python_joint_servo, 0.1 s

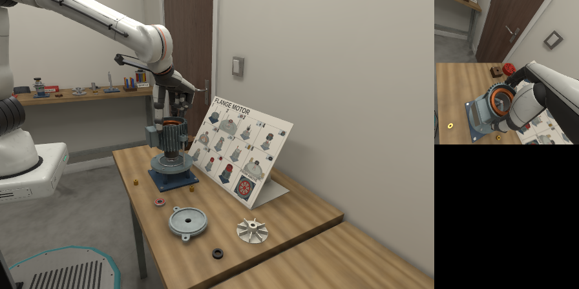R joints 23 11 102 19 79 -116, 572 -61 230, -4 5 -100, 59 81 2, 112, tips 22 2 177, 33 136 181, 8 135 178, -14 60 80, -31 60 73. Torso joints 504. Base. Camera 459 -889 512, 30 86 -41, 95 -32 3
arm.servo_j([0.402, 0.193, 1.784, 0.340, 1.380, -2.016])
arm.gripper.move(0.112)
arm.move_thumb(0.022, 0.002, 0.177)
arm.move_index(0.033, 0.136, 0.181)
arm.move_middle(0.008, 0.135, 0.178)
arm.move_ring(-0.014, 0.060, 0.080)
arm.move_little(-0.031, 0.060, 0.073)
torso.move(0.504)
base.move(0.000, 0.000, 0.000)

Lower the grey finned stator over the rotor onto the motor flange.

arm.servo_j([0.403, 0.195, 1.783, 0.339, 1.380, -2.015])
arm.gripper.move(0.097)
arm.move_thumb(0.023, 0.047, 0.174)
arm.move_index(0.033, 0.122, 0.182)
arm.move_middle(0.008, 0.109, 0.175)
arm.move_ring(-0.014, 0.061, 0.079)
